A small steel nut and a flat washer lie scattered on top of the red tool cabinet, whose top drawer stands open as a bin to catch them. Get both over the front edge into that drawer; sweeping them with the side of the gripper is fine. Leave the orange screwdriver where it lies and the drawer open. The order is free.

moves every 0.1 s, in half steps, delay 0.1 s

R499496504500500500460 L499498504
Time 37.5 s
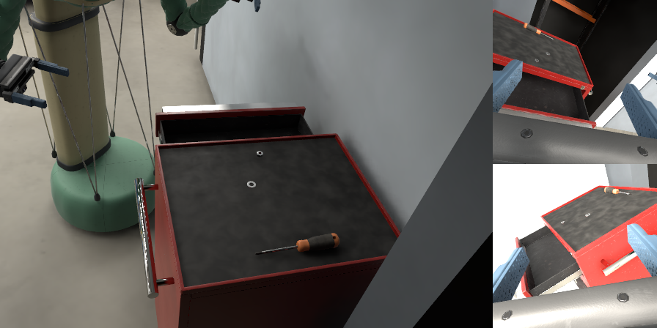C543 R409658472599507485484513402110e310716580 L517639591503507400403474495110e458722717

R510502501500500502460 L499498504
R525508497501502504460
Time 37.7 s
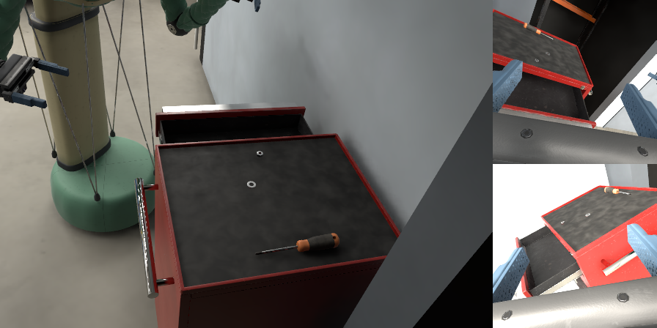C543 R410658472599508485484513402104e310716579 L517639591503507400403474495110e458722717

R549518493507504511460
R578528488509506519463
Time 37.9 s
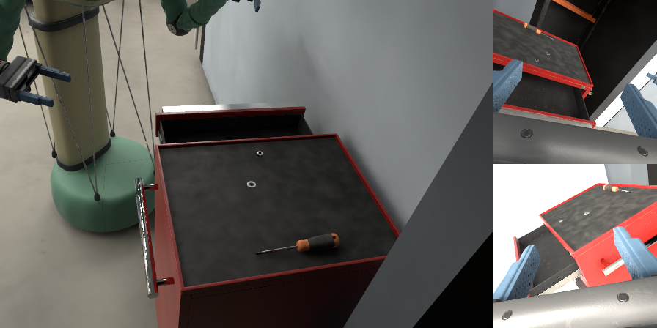C543 R415660471598511484483515403065e310717577 L517639591503507400403474495110e458722717

R599534487512508528500e522500424
R605532486514510532500e538504414
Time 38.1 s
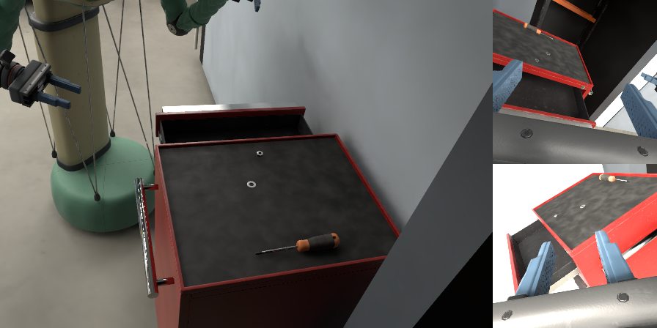C543 R425664469596521482479517404046e312716569 L517639591503507400403474495110e458722717

R605528484514512532500e553504406
R605524484514514530500e565504404
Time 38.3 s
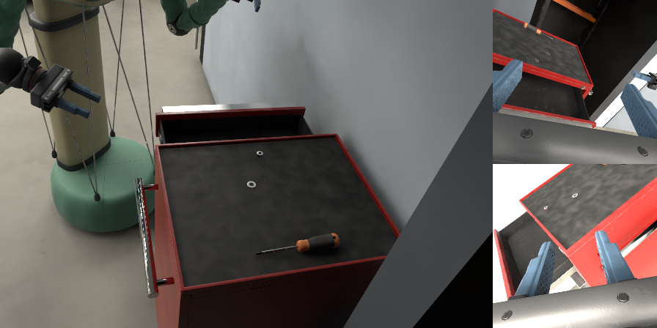C543 R436668467592533480473520406046e317717560 L517640591503507400404474495110e458722717

R607522484514514532500e582502400
R605518486512514532500e594498404
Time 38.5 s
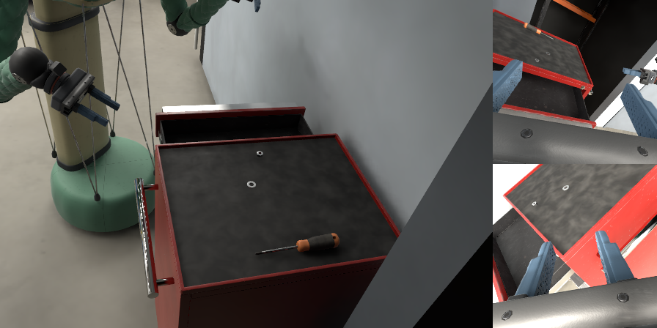C543 R448671465587544478466521408046e325717550 L517640591503507400404474495110e458722717

R607516484512514532500e604494403
R605516486512514532500e609488408
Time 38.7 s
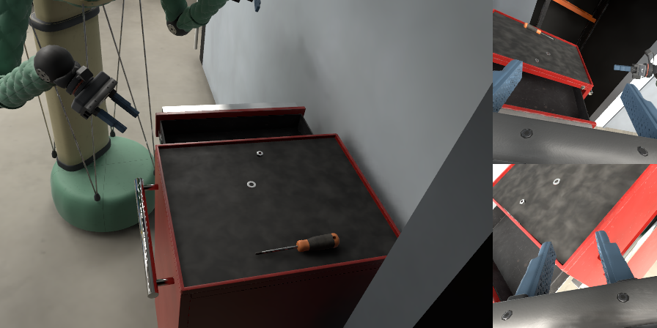C543 R459673463580555475459521411046e336717540 L517640591503507400404474495110e458722717

R607514484514514532500e617482411
R605512484512516530500e624478418
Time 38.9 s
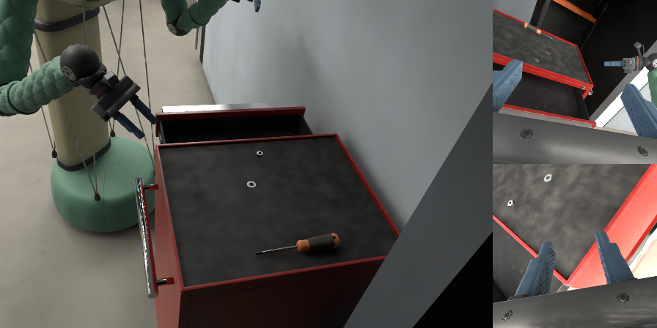C543 R471675461572565475452520415046e348715531 L517640591504507400404474495110e458722718

R605512486510516530500e627474426
R603512488510516530500e607456411
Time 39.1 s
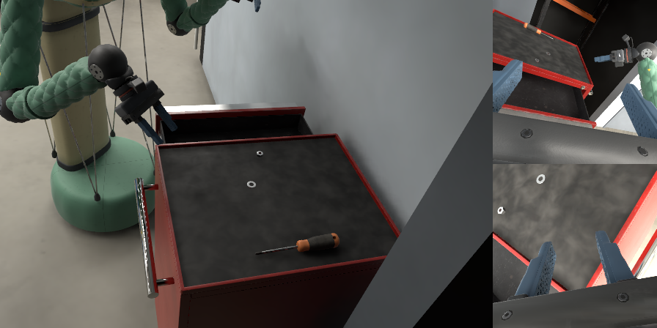C543 R483677459563573473445518419046e361713523 L517640591503507400404474495110e458722717

R603510488510516530500e578428383
R603512486510516530500e570408370
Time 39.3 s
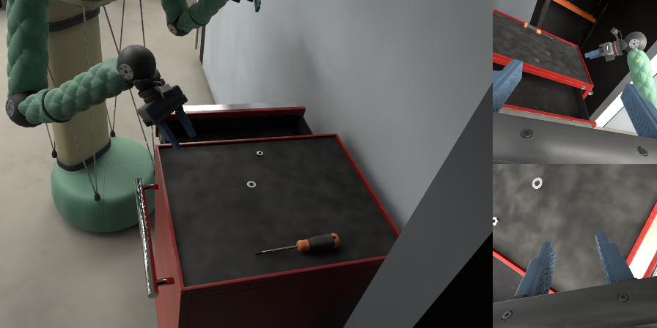C543 R494679457553581473438514423046e369706512 L517640591504507400404474495110e458722717

R601516485510516530500e577400379
R599520485508516529500e587398397
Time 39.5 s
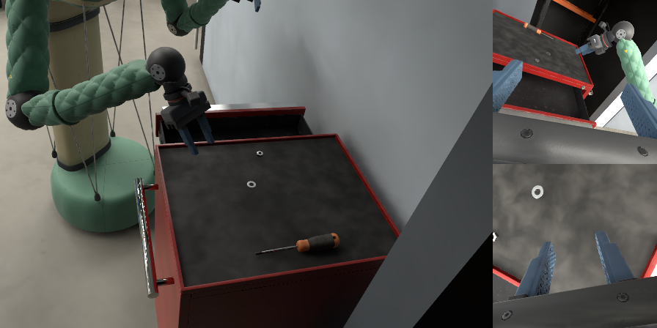C543 R505681455542587473432510427046e376696499 L517640591504507400404474495110e458722718

R597526487506516527500e590402417
R598532489505514523500e594406434
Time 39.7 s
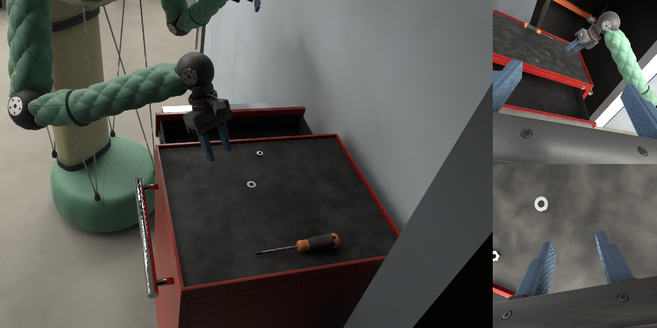C543 R515684453530591473427504432046e385685489 L517640591504507400404474495110e457722718

R592540490506510515500e582414446
R578546490503504506500e565440468
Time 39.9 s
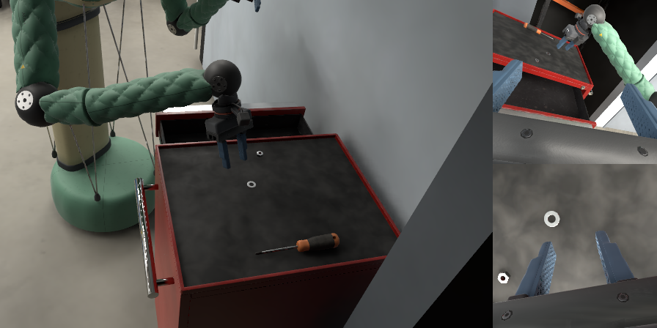C543 R525689452523594473424500435046e393676483 L517640591503507400404474495110e457722718

R555544493e549476495
R532536502
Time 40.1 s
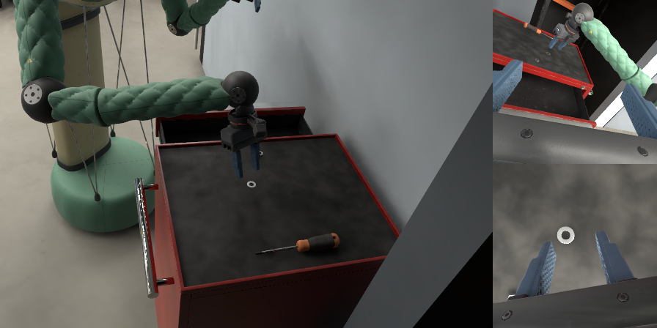C543 R532694450521594473423499436046e398673482 L517640591503507400404474495110e457722718

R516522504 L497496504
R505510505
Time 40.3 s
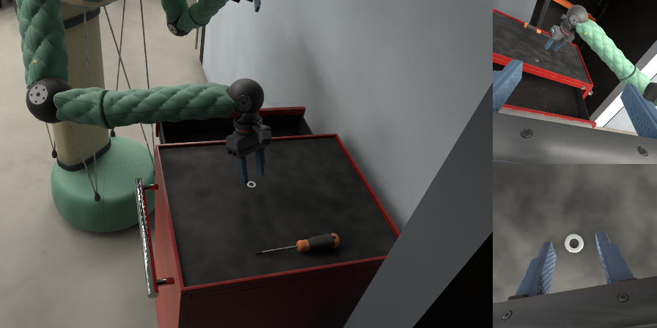C543 R533697450522594473424499435046e399673483 L517639591503507400404474495110e457722718

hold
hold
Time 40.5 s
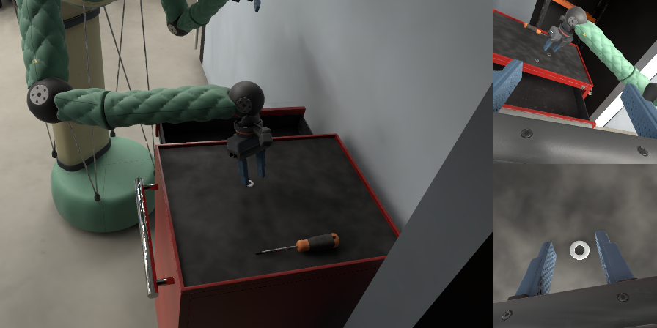C543 R534697450522594473424500435046e399673483 L516639591503507400403474495110e457722718

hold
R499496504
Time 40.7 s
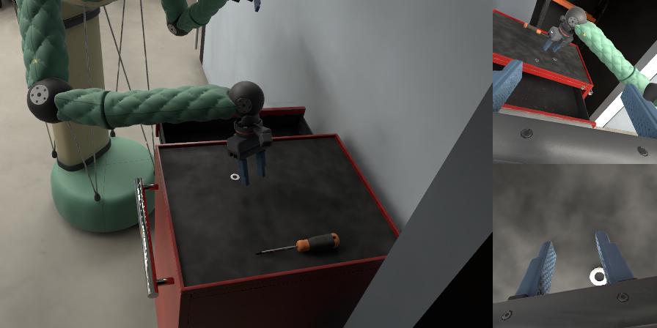C543 R534697450523594473424500435046e399673483 L517639591504507400404474495110e457722718

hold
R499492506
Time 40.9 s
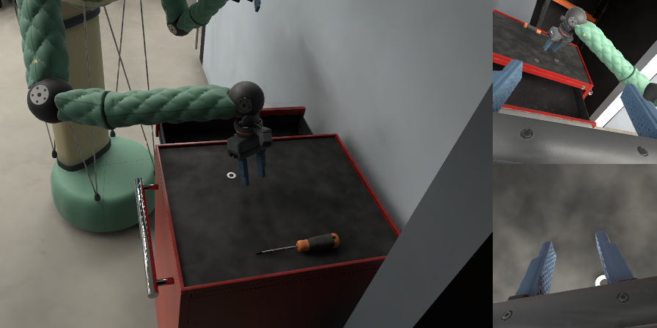C543 R534697450523594473424500435046e399673483 L517639591503507400404474495110e457722718

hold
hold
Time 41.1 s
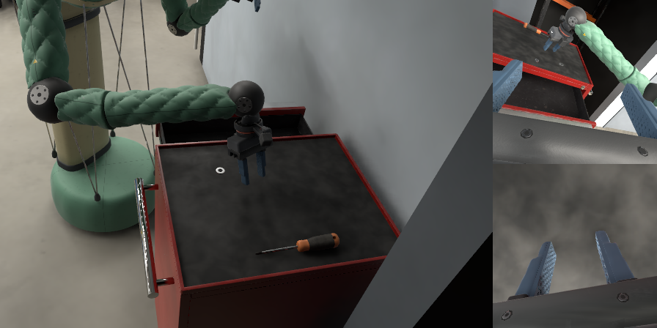C543 R534697451523594473424500435046e399673483 L517639591503507400403474495110e457722718

hold
R487494510
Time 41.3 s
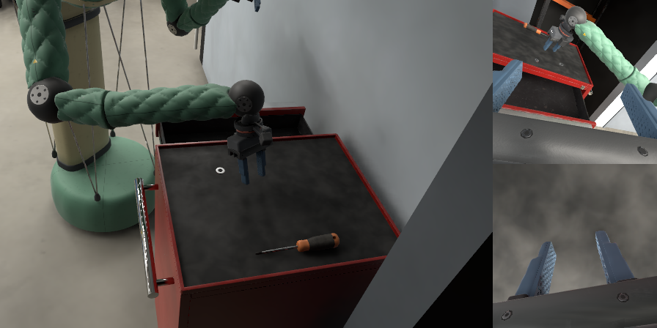C543 R534697451523594473424500435046e399673483 L517639591503507400403474495110e457722718

R471494518502500500500
R450496530502500502500
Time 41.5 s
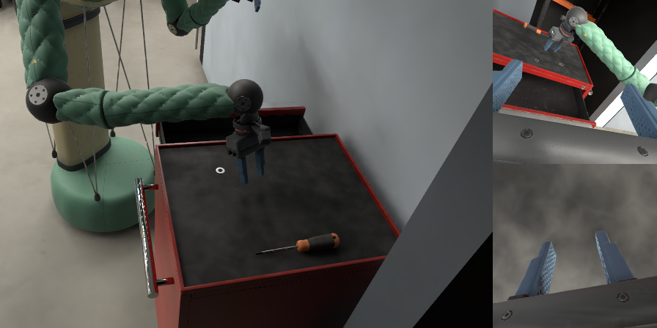C543 R531697452522594474424500435046e396674483 L517640591503507400404474495110e457722718

R434496538502500502500
R430498541
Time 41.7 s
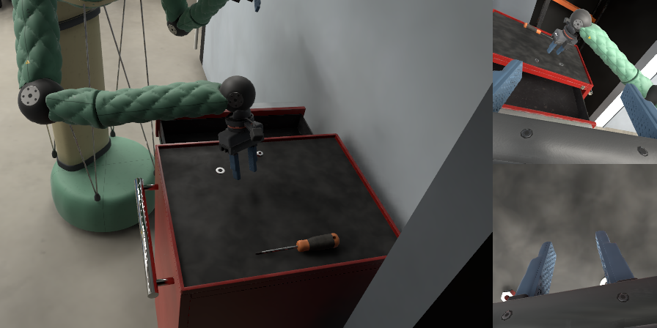C543 R524697456522594474424500435046e390675482 L517639591503507400404474495110e457722718

R437500536502500502500e453516502
R456502526
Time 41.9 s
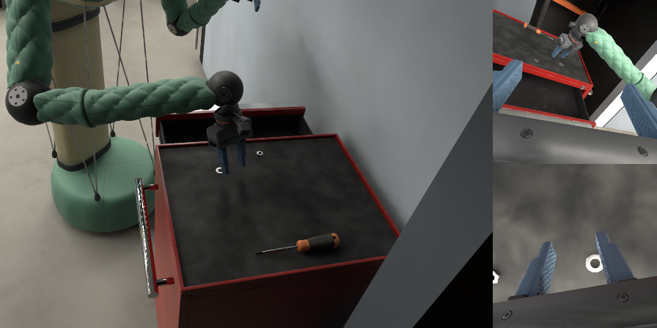C543 R518697460522594475424500435046e384677482 L516639591503507400403474495110e457722718

R471504518
hold
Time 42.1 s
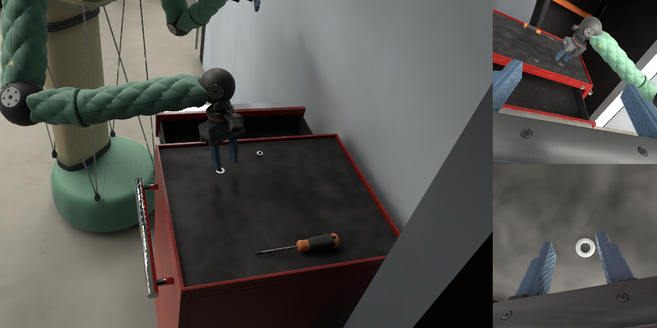C543 R514697461521595475424500435046e381677482 L516639591503507400403474495110e458722718

R495500505
L499498504
